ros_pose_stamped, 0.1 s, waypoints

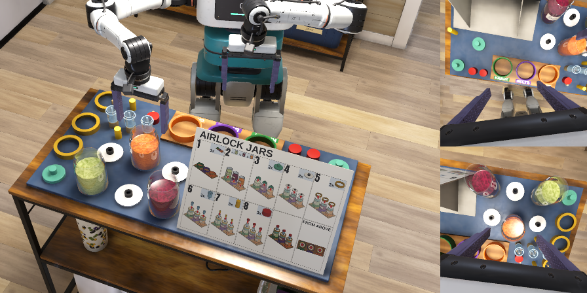R 544 -291 188, 0 0 -100, -30 -95 0, 128. L 441 11 257, 0 0 -100, 0 -100 0, 128. Base. Camera 1689 -67 1318, -69 0 -73, -4 100 4
right_pose: {position: {x: 0.5438, y: -0.2910, z: 0.1875}, orientation: {x: 0.988, y: -0.153, z: 0.000, w: 0.001}}
right_gripper: {position: 0.1280}
left_pose: {position: {x: 0.4407, y: 0.0106, z: 0.2565}, orientation: {x: 1.000, y: 0.001, z: 0.000, w: 0.000}}
left_gripper: {position: 0.1280}
base: {forward: 0.0000, left: 0.0000, turn_left: 0.000}

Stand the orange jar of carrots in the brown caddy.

right_pose: {position: {x: 0.5438, y: -0.2912, z: 0.1679}, orientation: {x: 0.988, y: -0.153, z: -0.002, w: -0.006}}
left_pose: {position: {x: 0.4401, y: 0.0113, z: 0.2565}, orientation: {x: 1.000, y: 0.001, z: 0.000, w: 0.000}}
